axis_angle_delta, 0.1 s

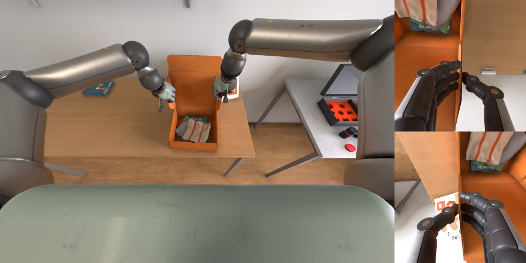R 612 -120 1139, 33 -1 -94, -1 100 -1, 0, tips 0 -8 144, 23 8 146, 0 8 146, -23 8 146. L 614 155 1119, 50 -2 -87, 6 100 2, 0, tips 0 8 143, 23 -7 145, 0 -8 146, -23 -8 146. Base. Head 0 60. Camera 123 1 1621, 49 0 -87, 0 -100 0

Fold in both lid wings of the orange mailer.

right position: 0.0 1.1 0.0; rotation: -0.07 0.01 -1.00 7.2; thumb: 0.0 1.1 -0.5; index: 0.0 -0.5 -0.2; middle: 0.0 -0.4 -0.2; ring: 0.0 -0.7 -0.3
left position: 0.0 -1.2 0.1; rotation: 0.07 0.01 1.00 7.2; thumb: 0.0 -1.1 -0.5; index: 0.0 0.5 -0.1; middle: 0.0 0.6 -0.3; ring: 0.0 0.5 -0.2
base: 0.0 0.0 0.0
